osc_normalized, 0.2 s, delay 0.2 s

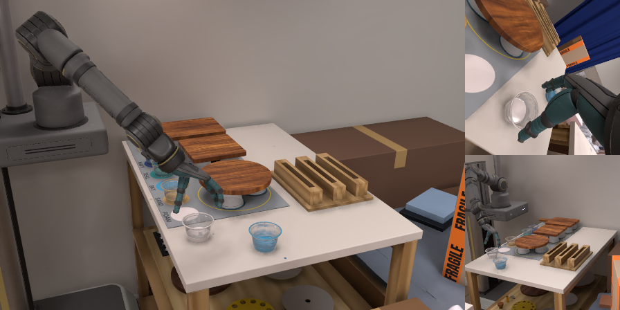R 329 -449 79, -1 -21 -98, 100 -5 0, 81, tips 13 -10 103, 20 89 104, 5 90 106. Base. Camera 58 -1397 616, 32 86 -38, 94 -35 0

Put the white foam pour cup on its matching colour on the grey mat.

[0.001, -0.008, -0.095, 0.000, 0.000, 0.000, -1.00, 0.000, 0.000, 0.000, 0.000, 0.000, 0.000, 0.000, 0.000, 0.000, 0.000, 0.000, 0.000]
